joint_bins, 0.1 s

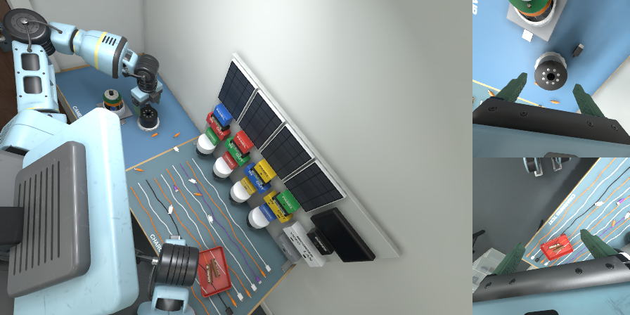R joints 148 21 -86 101 -63 97 -97, 430 -46 249, 0 0 -100, 0 100 0, 110. L joints 84 119 -55 119 -75 82 147, 286 559 118, 0 1 -100, 62 78 1, 92. Torso joints 329. Base. Camera 385 -59 940, 29 45 -84, 95 -2 32

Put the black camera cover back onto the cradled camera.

128 128 128 128 128 128 128 255 127 127 126 128 127 126 128 213 128 128 128 128
